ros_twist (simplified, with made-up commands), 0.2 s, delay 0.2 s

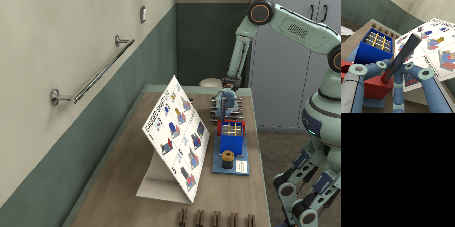R 474 -7 124, 49 86 -14, 87 -49 1, 8, tips 0 -22 146, 4 5 144, -6 5 144. Base. Camera 873 1106 750, -15 -87 -47, -98 18 -3

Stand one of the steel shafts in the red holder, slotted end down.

twist: {linear: {x: -0.004, y: -0.001, z: -0.023}, angular: {x: -0.37, y: 0.21, z: 0.00}}
gripper: {position: 0.013}
thumb: {thumb_x: 0.000, thumb_y: 0.000, thumb_z: 0.000}
index: {index_x: 0.000, index_y: 0.000, index_z: 0.000}
middle: {middle_x: 0.000, middle_y: 0.000, middle_z: 0.000}
cmd_vel: {linear: {x: 0.000, y: 0.000}, angular: {z: 0.00}}
